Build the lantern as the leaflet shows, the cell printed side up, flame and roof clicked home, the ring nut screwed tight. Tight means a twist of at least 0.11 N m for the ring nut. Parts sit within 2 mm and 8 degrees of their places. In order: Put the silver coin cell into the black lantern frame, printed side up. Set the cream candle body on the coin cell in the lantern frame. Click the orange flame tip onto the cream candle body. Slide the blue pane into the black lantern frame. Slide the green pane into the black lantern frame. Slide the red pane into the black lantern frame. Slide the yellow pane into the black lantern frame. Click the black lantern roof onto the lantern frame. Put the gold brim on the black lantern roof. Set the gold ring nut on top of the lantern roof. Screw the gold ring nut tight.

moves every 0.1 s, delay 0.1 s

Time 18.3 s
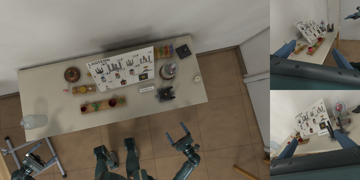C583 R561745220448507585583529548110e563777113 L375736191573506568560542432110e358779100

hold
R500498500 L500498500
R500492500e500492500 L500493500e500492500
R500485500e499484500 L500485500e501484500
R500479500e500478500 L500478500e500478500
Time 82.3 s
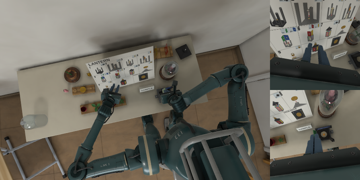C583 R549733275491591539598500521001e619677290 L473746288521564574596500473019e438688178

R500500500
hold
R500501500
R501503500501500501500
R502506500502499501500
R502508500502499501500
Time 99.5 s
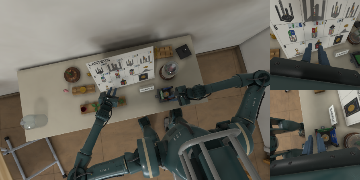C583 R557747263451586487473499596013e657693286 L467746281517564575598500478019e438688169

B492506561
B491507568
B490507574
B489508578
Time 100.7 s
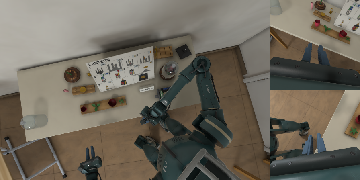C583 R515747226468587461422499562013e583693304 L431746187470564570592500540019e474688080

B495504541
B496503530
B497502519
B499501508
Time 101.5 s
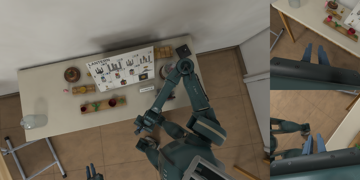C583 R509747215474587457414499550013e565693301 L432746165460564565585500552019e489688065

R502496507500500500504
R504491517501499500500
R508484531501498499500
R511479542501497499500
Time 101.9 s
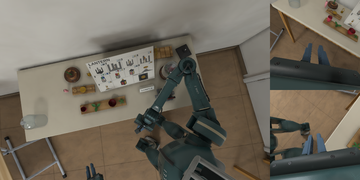C583 R510746218474587457413499550013e569692302 L432746165460564565585500552019e489688065

R512476548502497499500
R513476550502497499500
R513478551503496499500
R513480553503495499500e538493499
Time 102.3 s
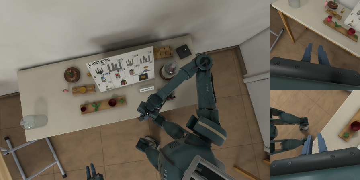C583 R515736237477588459412499547017e588689305 L432746165460564565585500552019e489688065

R514484554504494499500
R515487555505493498500
R515490556506492498500
R515493557506492499500
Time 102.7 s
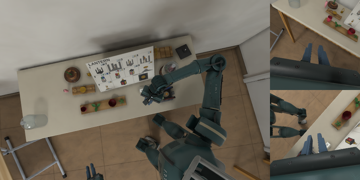C583 R521729260482591462408498539017e602687304 L432746165460564565585500552019e489688065

R515496557507492499500
R515497557507491498500
R515498557508491498500
R515499558508491498500e503498499
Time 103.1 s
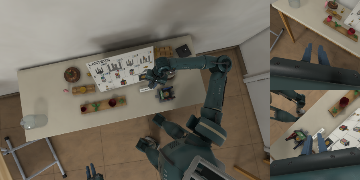C583 R527726284488594468404496527017e609688303 L432746165460564565585500552019e489688065

R515500558508491498500e502495499
R515499558508491499500
R515499558508491499500
R515499558508491498500
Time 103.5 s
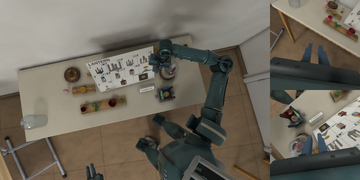C583 R533725308493597477401496514017e610687303 L432746165460564565585500552019e489688065

R514501558508491498500
R513503558509491498500
R513508558509491498500
R511513556508491499500
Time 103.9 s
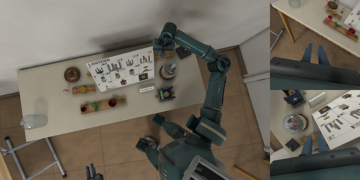C583 R540725332497599487400497501017e606686304 L432746165460564565585500552019e489688065

R507523550508492499500
R502533541507493499500
R496543529506495499500
R492548518505497499500
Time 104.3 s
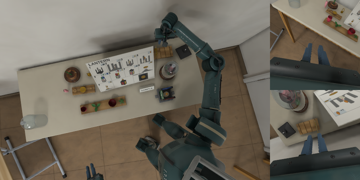C583 R543733353499600495401499488017e599688305 L432746165460564565585500552019e489688065

R493546510
R495538504502498500500
R498527499e500505500
R499517496
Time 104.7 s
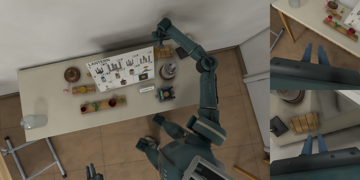C583 R540752358500600499401500485017e594693305 L432746165460564565585500552019e489688065

R500508497
hold
hold
hold
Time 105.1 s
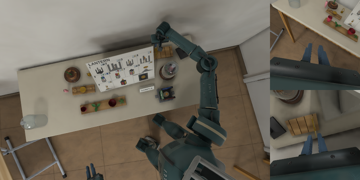C583 R540756357500600500401500484017e595694305 L432746165460564565585500552019e489688065

R500505499501500500500
R500511497501500499500
R500517495501501499500
R500519494501501499500
R500518495501500499500
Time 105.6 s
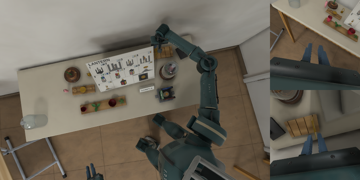C583 R540760356501600501401501484017e595695305 L432746165460564565585500552019e489688065

R500514495
R500510496
R501508497
hold
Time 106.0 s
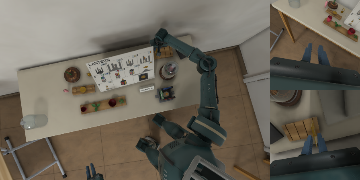C583 R540767353502600502401502484017e596697305 L432746165460564565585500552019e489688065

hold
R500500500
R500500500500500500493
hold
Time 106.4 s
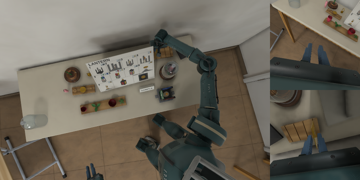C583 R540768353501600502401502484017e596697305 L432746165460564565585500552019e489688065

hold
R500500500500500500497
hold
R500500500500500500497
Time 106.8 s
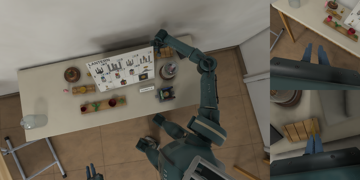C583 R540768353501600502401502484003e596697305 L432746165460564565585500552019e489688065

R500497501
R499491503
R499484506
R498479508
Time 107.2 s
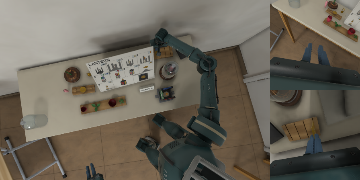C583 R540766354501600502401502484001e596697305 L432746165460564565585500552019e489688065

R498472510
R498465512
R498461510
R499462505
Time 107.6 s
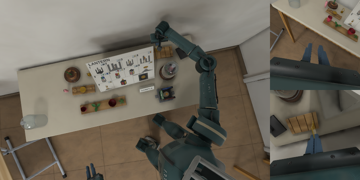C583 R539753359501600502401502485001e593694305 L432746165460564565585500552019e489688065

R500470502
R500480500
R499489500
hold
